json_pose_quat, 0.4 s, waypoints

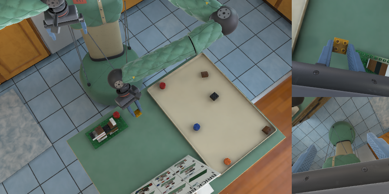R 490 -82 449, 0 0 -100, 0 -100 0, 110. L 723 108 91, 44 24 -86, 47 -88 0, 31. Camera 1204 79 1335, -40 7 -91, 22 97 -3
{"right": {"position": [0.490, -0.082, 0.449], "rotation": [0.000, 1.000, 0.000, 0.002], "gripper": 0.110}, "left": {"position": [0.723, 0.108, 0.091], "rotation": [0.064, -0.936, -0.235, -0.252], "gripper": 0.031}}

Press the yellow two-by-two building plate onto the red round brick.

{"right": {"position": [0.490, -0.083, 0.449]}, "left": {"position": [0.682, 0.022, 0.087], "rotation": [0.055, -0.945, -0.198, -0.255], "gripper": 0.000}}
